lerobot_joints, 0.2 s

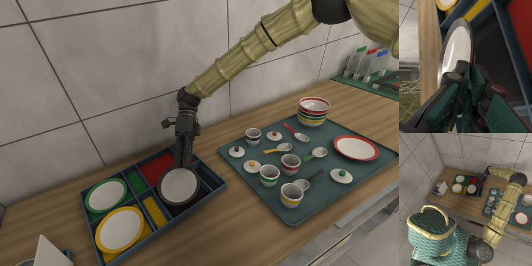R joints 108 22 37 78 0 -73 145, 752 -48 84, -55 59 -59, 41 -43 -80, 5. Torso joints 674. Base. Camera 299 162 559, 68 -43 -59, -60 -79 -11
{"j1.pos": 108.5, "j2.pos": 21.7, "j3.pos": 37.1, "j4.pos": 78.2, "j5.pos": -0.5, "j6.pos": -72.9, "j7.pos": 144.9, "grip.pos": 5, "t1.pos": 673.7, "forward.pos": 0.0, "left.pos": 0.0, "turn_left.pos": 0.0}

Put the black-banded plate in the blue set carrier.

{"j1.pos": 108.1, "j2.pos": 21.3, "j3.pos": 36.5, "j4.pos": 78.5, "j5.pos": -2.2, "j6.pos": -70.6, "j7.pos": 145.1, "grip.pos": 0, "t1.pos": 673.2, "forward.pos": 0.0, "left.pos": 0.0, "turn_left.pos": 0.0}
